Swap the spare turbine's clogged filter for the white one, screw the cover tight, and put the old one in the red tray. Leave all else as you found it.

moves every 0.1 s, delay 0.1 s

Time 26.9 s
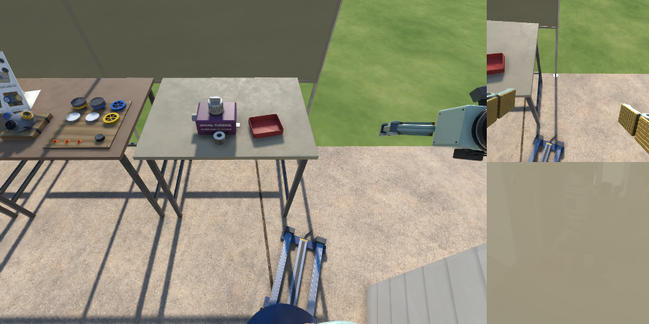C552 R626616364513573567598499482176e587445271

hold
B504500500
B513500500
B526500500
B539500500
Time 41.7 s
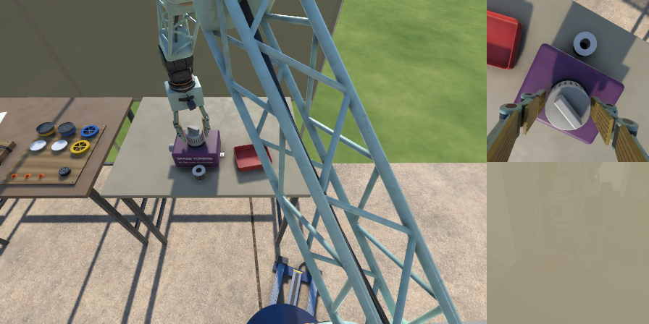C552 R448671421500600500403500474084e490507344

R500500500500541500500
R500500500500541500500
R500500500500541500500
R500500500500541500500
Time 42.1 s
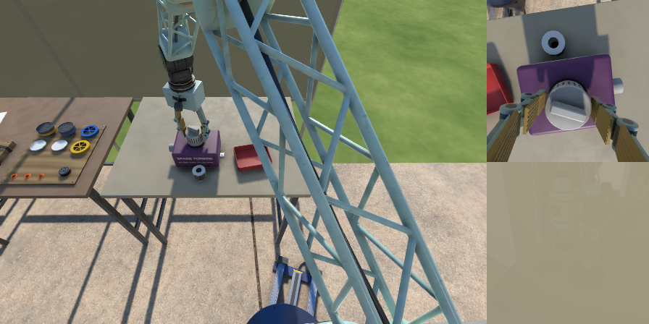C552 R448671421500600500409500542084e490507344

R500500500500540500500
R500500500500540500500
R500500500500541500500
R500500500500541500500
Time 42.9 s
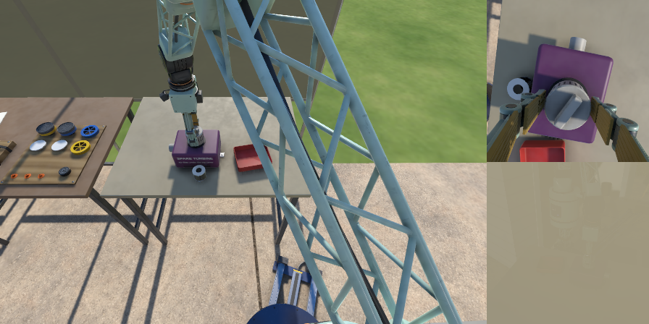C552 R448671421500600500502500600084e490507344

R500500500500541500500
R500500500500541500500
R500500500500541500500
R500500500500533500483
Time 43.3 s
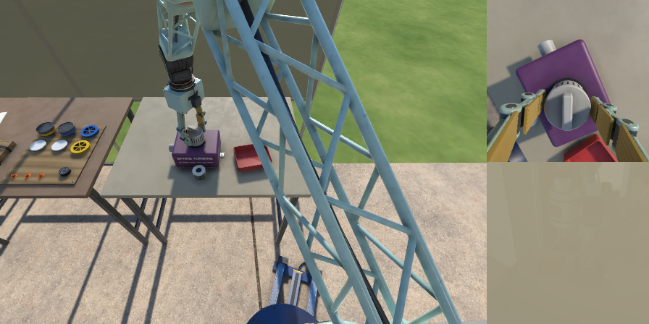C552 R448671421500600500560500580084e490507344

R500500500500517500500
hold
hold
hold
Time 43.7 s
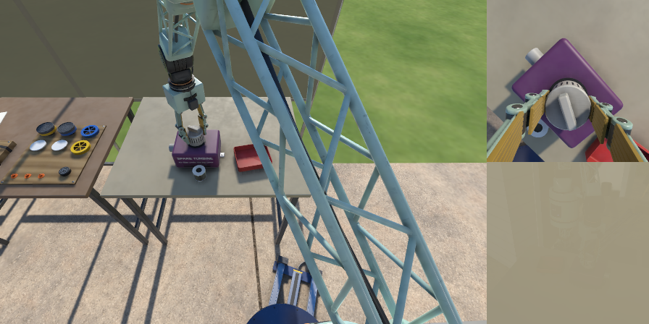C552 R448671421500600500577500564073e490507344

hold
R500500500500500500490
hold
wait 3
R500500501500482500500
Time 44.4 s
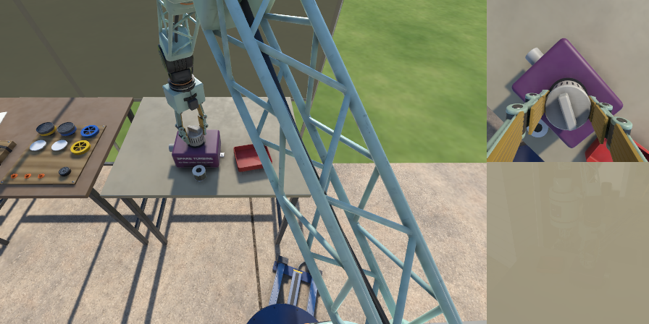C552 R448671421500600500577500564072e490507344

R500500501500465500500
R500500501500459500500
R500500500500459500500
R500500500500459500500
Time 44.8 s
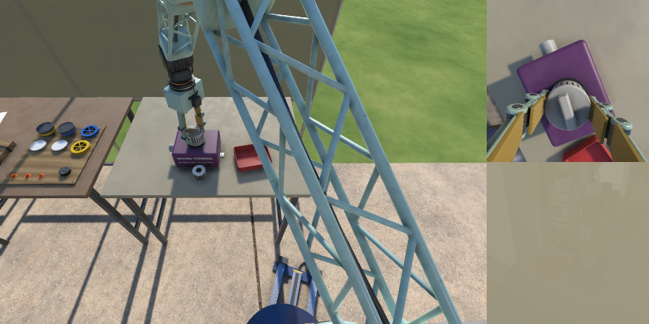C552 R448671421500600500538500592072e490507344

R500500500500459500500
R500500500500459500500
R500500500500459500500
R500500500500459500500
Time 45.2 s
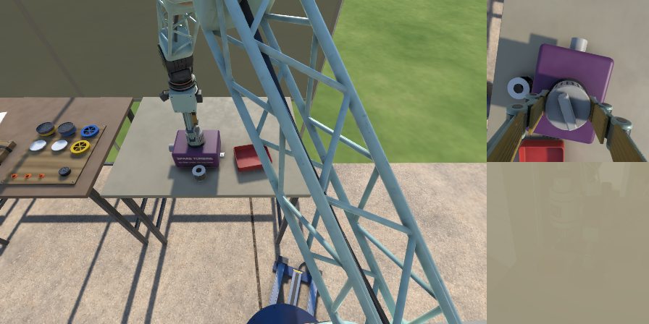C552 R448671421500600500477500597072e490507344

R500500500500459500500
R500500500500459500500
R500500500500459500500
R500500500500459500500
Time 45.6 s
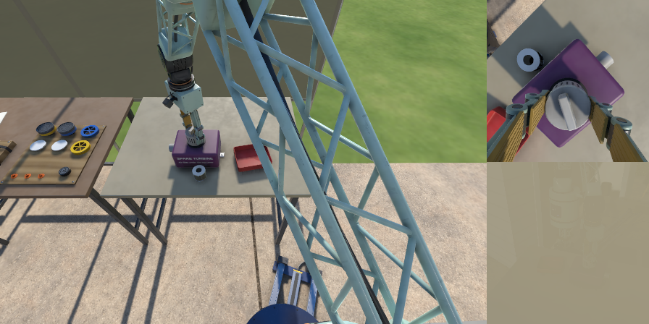C552 R448671421500600500430500572072e489507344

R500500500500459500500
R500500500500459500500
R500500500500459500500
R500500500500459500500
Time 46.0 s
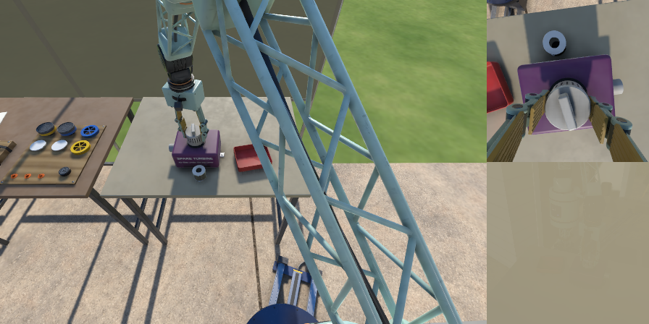C552 R448671421500600500402500518072e489507344

R500500500500459500500
R500500500500459500500
R500500500500459500500
R500500500500459500500
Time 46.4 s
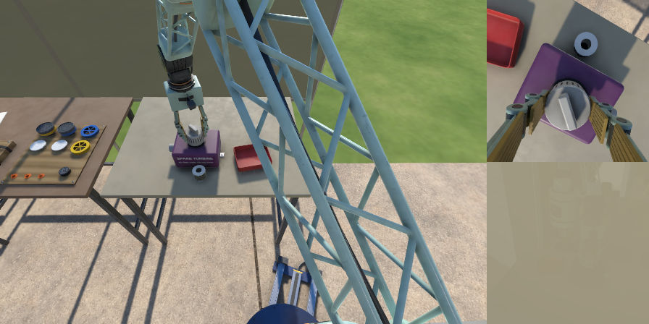C552 R448670421500600500409500458072e489506344

R500500500500459500500
R500500500500459500500
R500500500500459500500
R500500500500459500500
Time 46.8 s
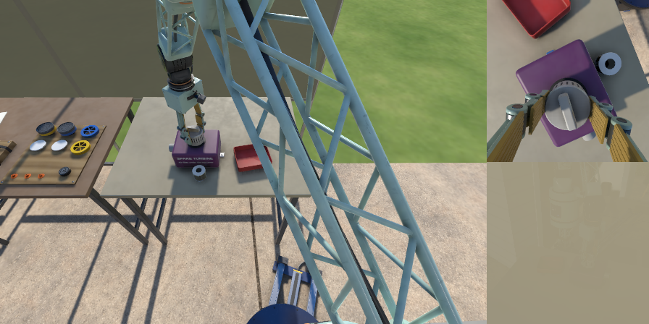C552 R448670421500600500450500413072e489506344

R500500500500459500500
R500500500500459500500
R500500501500459500500
R500500501500459500500
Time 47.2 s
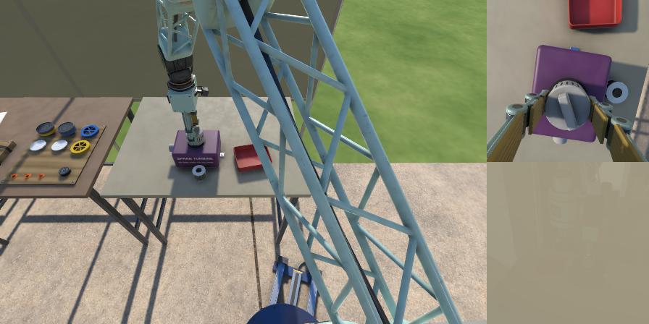C552 R448670421500600500510500400072e490506344

R500500501500458500500
R500500500500459500500
R500500500500459500500
R500500501500459500500
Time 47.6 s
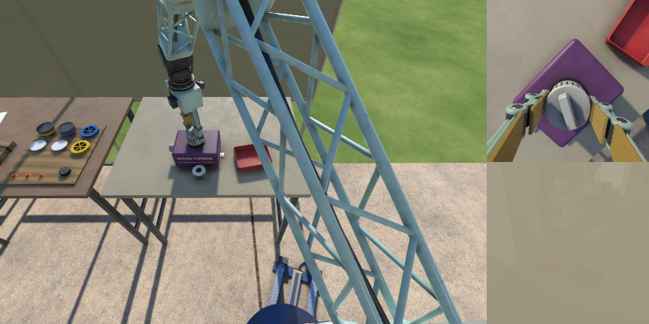C552 R448670421500600500566500425072e490506344

R500500501500459500500
R500500501500459500500
R500500501500459500500
R500500501500459500500
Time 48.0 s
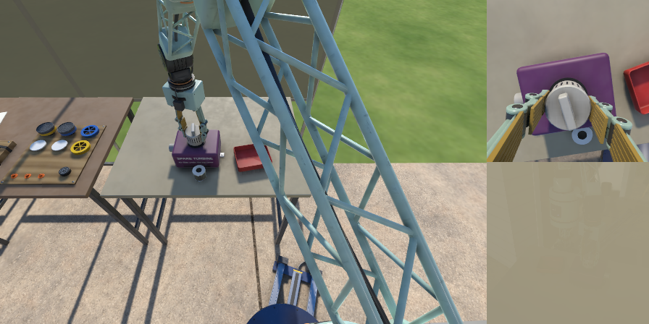C552 R448670421500600500597500477072e490506344

R500500501500464500512
R500500501500477500500
R500500501500491500500
R500501500500500500500
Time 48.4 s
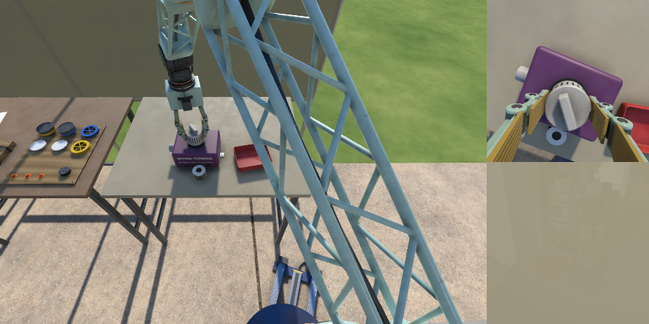C552 R448670421500600500596500527079e490506344

R500500499500508500500
R500500500500523500500
R500500500500536500500
R500500500500541499500
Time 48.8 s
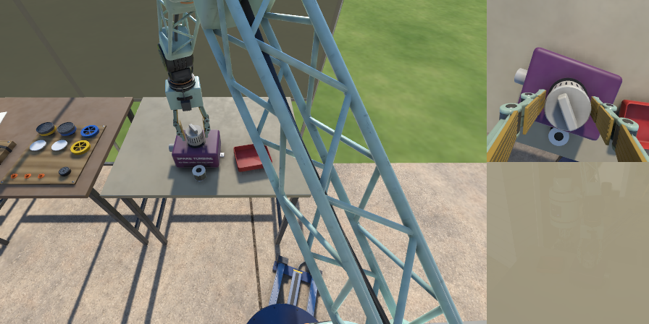C552 R448670421500600500599500513084e490506344

R500500500500541499500
R500500500500541500500
R500500500500541500500
R500500500500541500500
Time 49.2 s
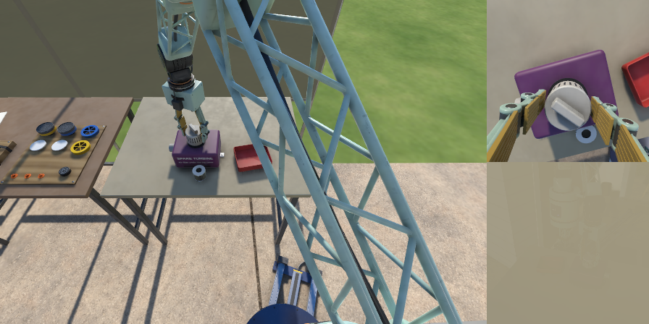C552 R448670421500600500585500447084e490506344

R499500500500541500500
R500500500500541500500
R500500500500541500500
R500500500500541500500
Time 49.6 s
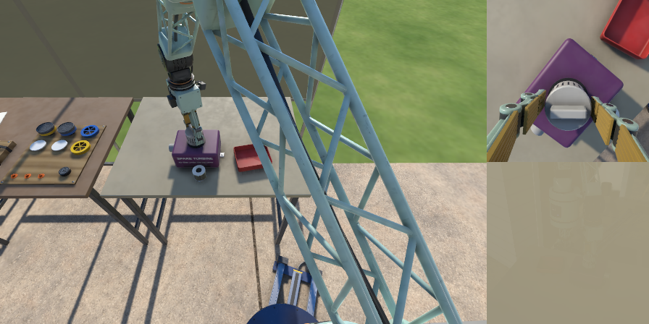C552 R448670421500600500545500411084e490506344

R500500500500541500500
R500500500500541500500
R500500500500541500500
R500500500500541500500
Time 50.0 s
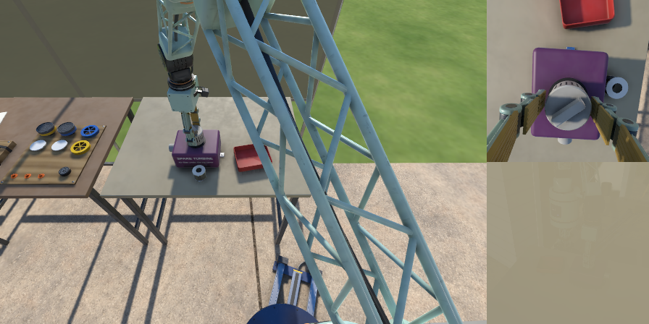C552 R448670421500600500477500403084e490506344

R500500500500541500500
R500500500500541500500
R500500500500541500500
R500500500500541500500
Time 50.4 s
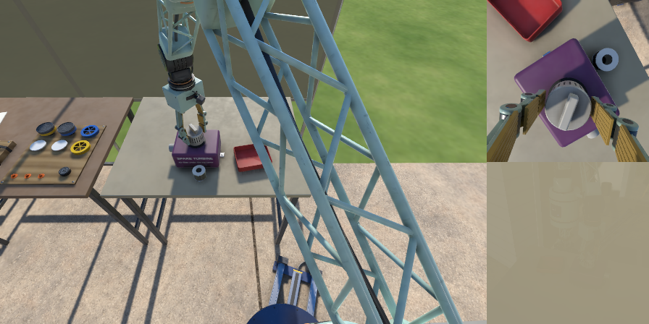C552 R448670421500600500430500428084e490506344

R500500500500541500500
R500500500500541500500
R500500500500541500500
R500500500500541500500
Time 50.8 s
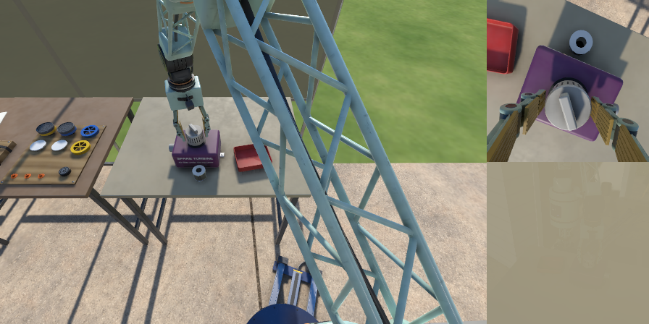C552 R448670421500600500402500482084e490506344

R500500500500541500500
R500500500500541500500
R500500500500541500500
R500500500500540500500
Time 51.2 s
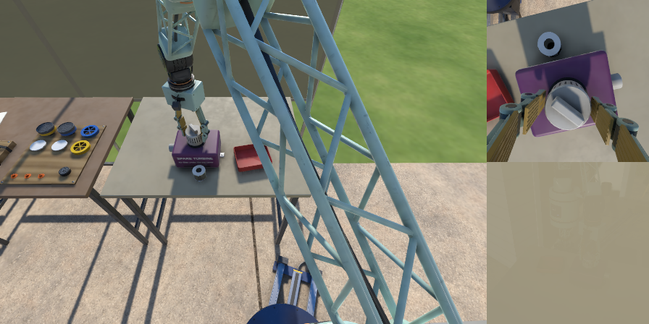C552 R448670421500600500410500543084e490506344

R500500500500540500500
R500500500500541500500
R500500500500541500500
R500500500500541500500
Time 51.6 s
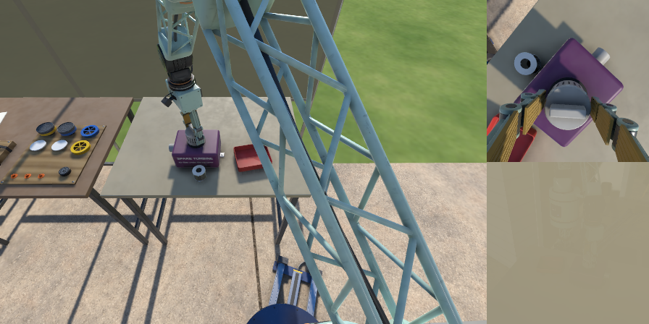C552 R448670421500600500451500587084e489506344

R500500500500541500500
R500500500500541500500
R500500500500541500500
R500500500500541500500
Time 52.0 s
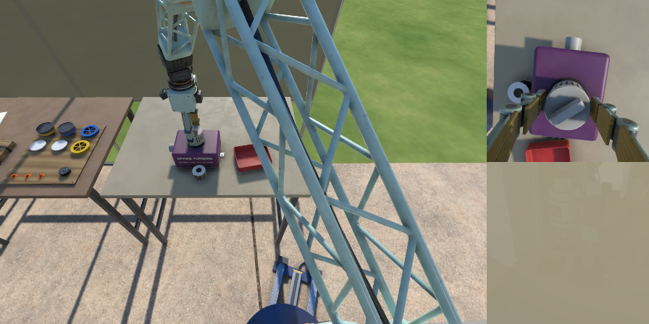C552 R448670421500600500518500598084e489506344

R500500500500541500500
R500500500500541500500
R500500500500533500483
R500500500500517500500
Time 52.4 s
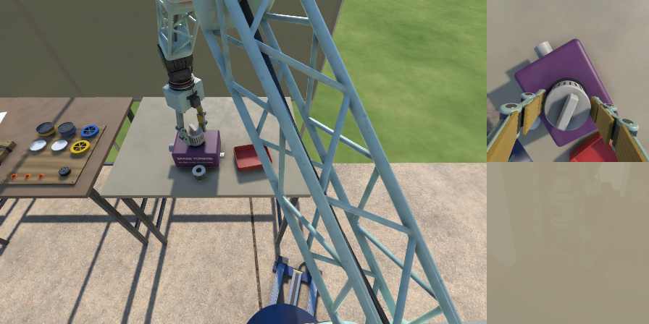C552 R448670421500600500566500575084e490507344

hold
hold
hold
R500500500
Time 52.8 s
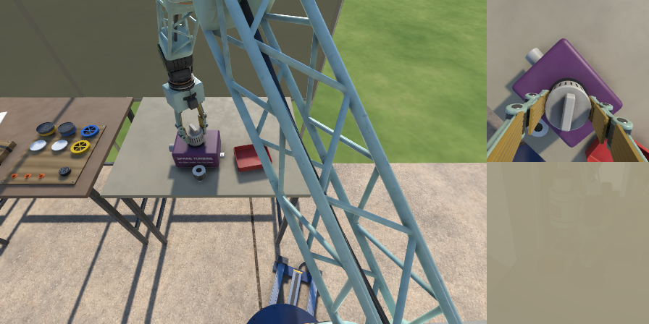C552 R448670421500600500577500564073e490507344

hold
R500500500500500500490
hold
hold
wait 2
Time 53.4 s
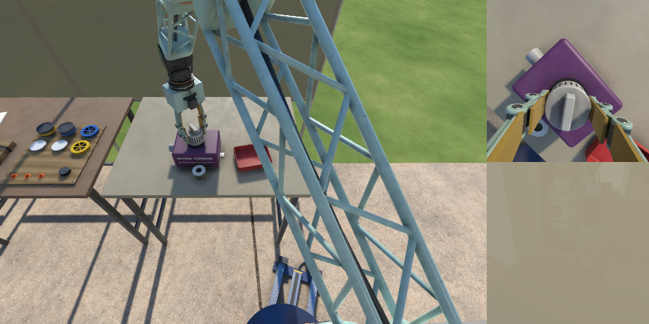C552 R448670421500600500577500564072e490507344

R500500500500483500500
R500500500500465500500
R500500500500459500500
R500500500500459500500
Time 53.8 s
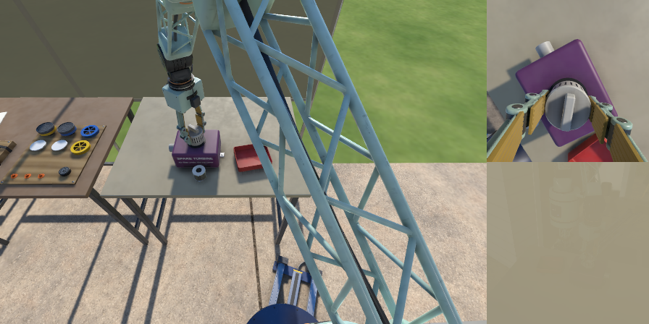C552 R448670421500600500552500586072e489507344

R500500500500459500500
R500500500500459500500
R500500500500459500500
R500500500500459500500
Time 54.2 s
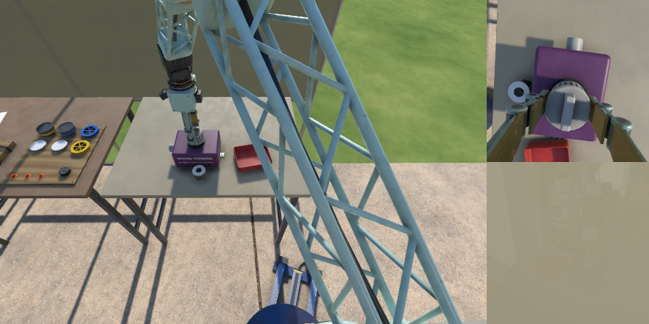C552 R448670421500600500493500600072e489506344

R500500500500459500500
R500500501500459500500
R500500501500459500500
R500500501500459500500
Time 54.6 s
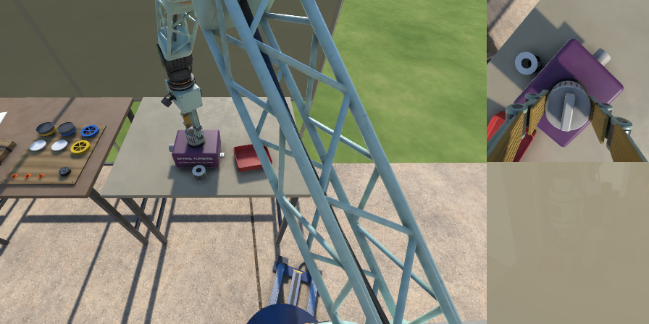C552 R448670421500600500436500577072e489506344

R500500501500459500500
R500500501500459500500
R500500501500459500500
R500500501500459500500
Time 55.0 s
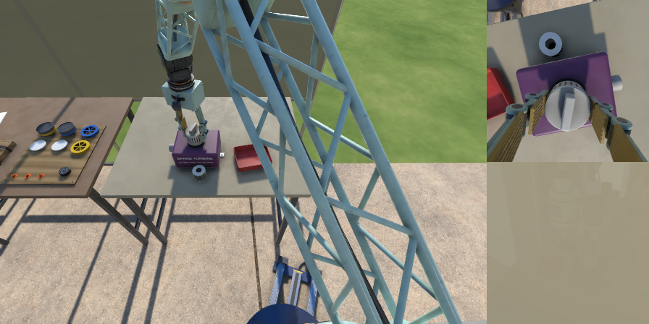C552 R448670421500600500403500526072e489506344

R500500501500459500500
R500500501500459500500
R500500501500459500500
R500500501500459500500
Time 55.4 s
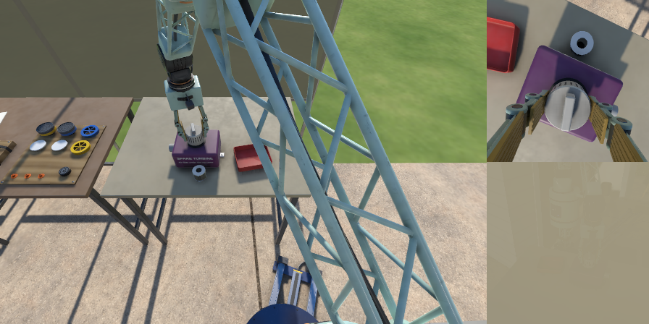C552 R448670421500600500406500465072e490506344

R500500501500459500500
R500500501500459500500
R500500501500459500500
R500500501500459500500
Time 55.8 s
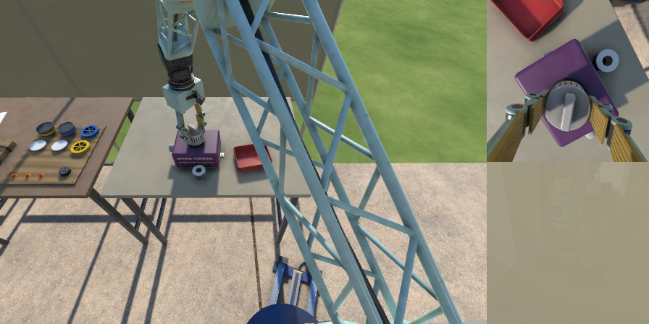C552 R448670421500600500444500417072e490506344

R500500501500459500500
R500500501500459500500
R500500500500459500500
R500500500500459500500
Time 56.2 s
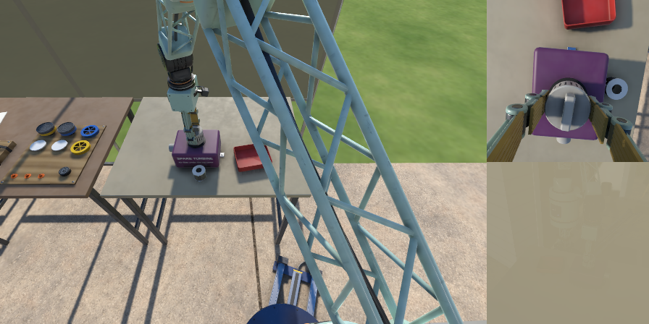C552 R448670421500600500503500400072e490506344

R500500500500459500500
R500500501500459500500
R500500500500459500500
R500500500500459500500
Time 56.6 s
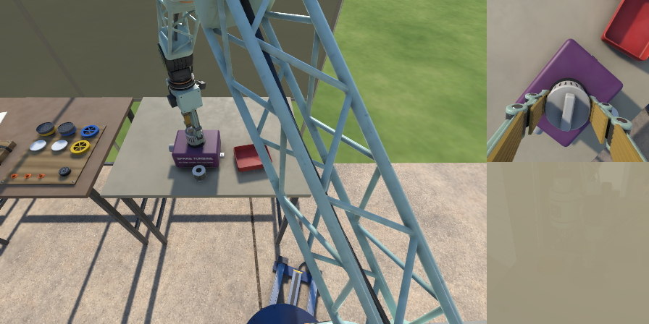C552 R448670421500600500560500420072e490506344

R500500500500459500500
R500500500500459500500
R500500500500459500500
R500500500500459500500
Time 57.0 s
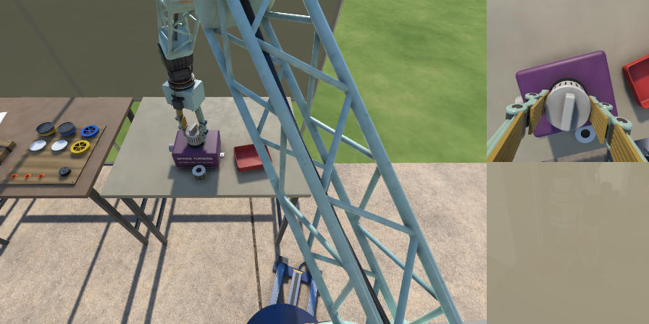C552 R448670421500600500595500470072e490506344

R500500500500459500500
R500500500500464500511
R500500500500477500500
R500500500500491500500
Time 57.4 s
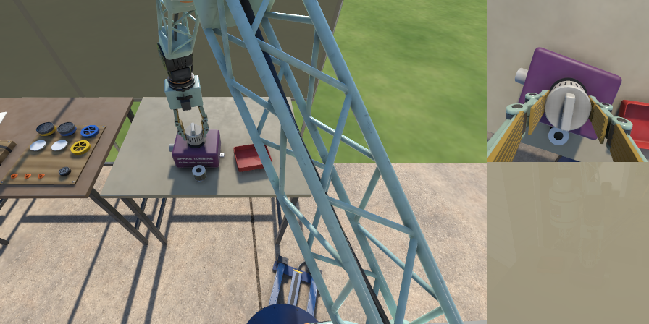C552 R448670421500600500597500525074e490506344

R500500500500500500500
R500500500500508500500
R500500500500523500500
R500500500500536500500
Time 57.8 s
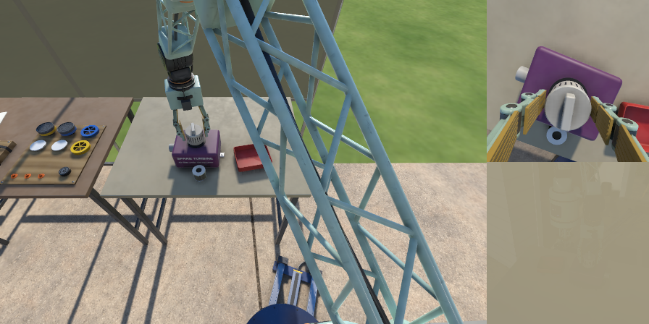C552 R448670421500600500598500520084e490506344

R500500500500541500500
R500500500500541500500
R500500500500541500500
R500500500500541500500
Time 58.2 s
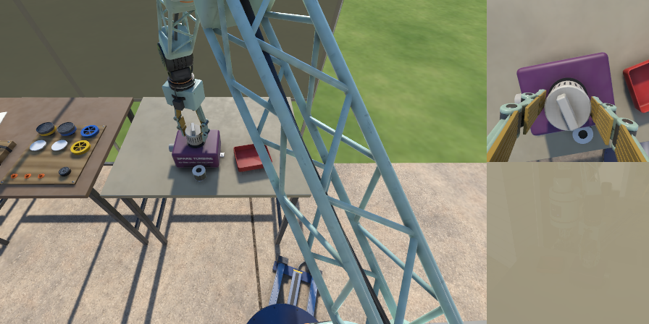C552 R448670421500600500592500461084e490506344

R500500500500541500500
R500500500500541499500
R500500500500541499500
R500500500500541500500
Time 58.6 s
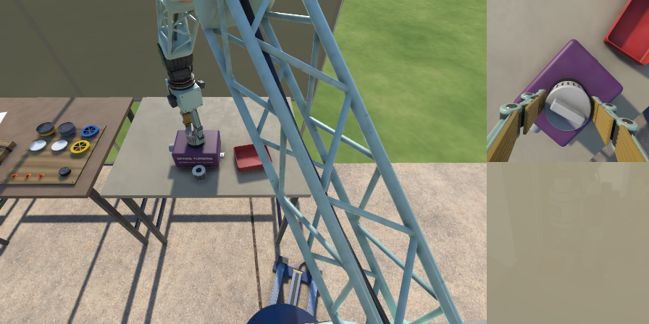C552 R448670421500600500552500415084e490506344

R500500500500541500500
R500500500500535500484
R499500500500520500500
hold
